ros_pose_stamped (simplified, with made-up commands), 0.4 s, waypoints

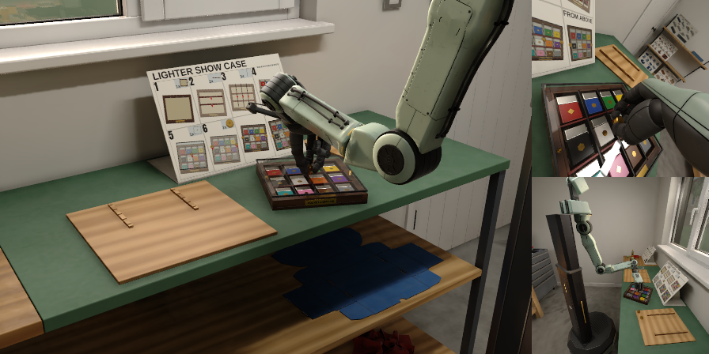R 338 -424 57, -5 -3 -100, -60 -80 5, 6, tips 20 44 147, 33 70 149, 7 69 149, -13 52 67. Base. Camera 339 965 629, 7 -91 -40, -100 -8 1
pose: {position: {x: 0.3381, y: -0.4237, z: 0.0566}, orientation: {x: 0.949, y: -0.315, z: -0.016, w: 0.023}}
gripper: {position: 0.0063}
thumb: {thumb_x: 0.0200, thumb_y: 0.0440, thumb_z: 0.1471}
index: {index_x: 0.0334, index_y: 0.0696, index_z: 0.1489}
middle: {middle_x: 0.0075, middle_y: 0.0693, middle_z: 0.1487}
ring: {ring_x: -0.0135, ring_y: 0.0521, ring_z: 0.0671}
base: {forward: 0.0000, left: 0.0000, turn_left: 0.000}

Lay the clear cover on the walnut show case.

pose: {position: {x: 0.3390, y: -0.4230, z: 0.0525}, orientation: {x: 0.948, y: -0.315, z: -0.021, w: 0.024}}
gripper: {position: 0.0000}
thumb: {thumb_x: 0.0270, thumb_y: 0.0720, thumb_z: 0.1351}
index: {index_x: 0.0267, index_y: 0.0474, index_z: 0.1383}
middle: {middle_x: 0.0075, middle_y: 0.0583, middle_z: 0.1436}
ring: {ring_x: -0.0135, ring_y: 0.0522, ring_z: 0.0671}
base: {forward: 0.0001, left: 0.0001, turn_left: 0.000}
